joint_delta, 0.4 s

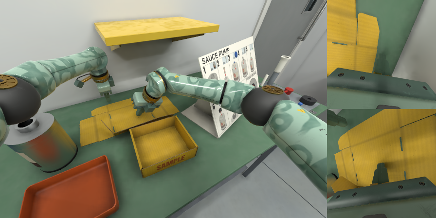R joints 97 8 -90 68 -109 66 -161, 625 72 17, 21 46 -86, 41 -84 -35, 0. L joints 108 10 -116 31 133 -88 -22, 727 227 29, 17 7 -98, 90 39 19, 0. Torso joints 231. Base. Camera 196 -6 412, 75 -5 -66, -7 -100 0

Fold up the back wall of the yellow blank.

R492494496489502499495500 L468474510437493507464501 T499 B500500500
